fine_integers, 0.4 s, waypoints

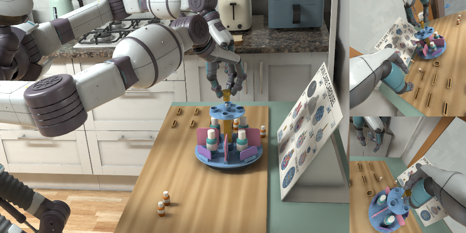R 845 7 247, 2 4 -100, 80 60 4, 20, tips 21 38 153, 34 78 155, 8 79 154. L 810 307 217, 0 0 -100, -70 71 0, 19, tips 22 -30 153, 23 -86 155, 9 -54 93. Base. Camera 963 -1377 821, -18 89 -42, 98 16 -8
84465,688,24738,-13968,-28114,-684,1988,2136,3822,15292,3391,7757,15472,836,7943,15407,80969,30666,21702,-11906,29037,-55,1948,2151,-3001,15302,2270,-8579,15509,891,-5399,9315,0,0,0

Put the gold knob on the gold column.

84541,761,24117,-13822,-28078,-483,535,2230,5096,14935,3268,7029,15274,816,7279,15149,80965,30641,21708,-11906,29037,-53,1952,2133,-3006,15305,2244,-8633,15507,889,-5406,9333,7,8,-1
